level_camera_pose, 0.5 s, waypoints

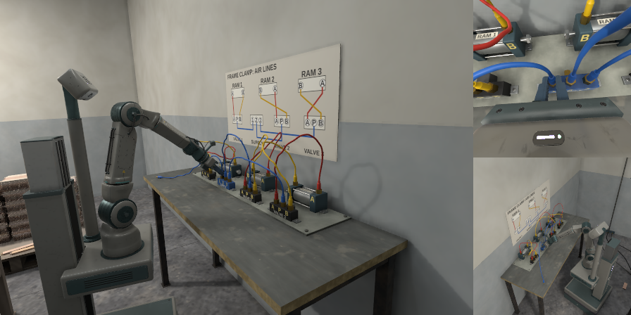R -100 352 1376, 61 71 36, 50 1 -86, 14. Base. Camera 429, -1 20 98, 100 4 0
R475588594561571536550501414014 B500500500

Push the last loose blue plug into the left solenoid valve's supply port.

R472586592561571536550500414029
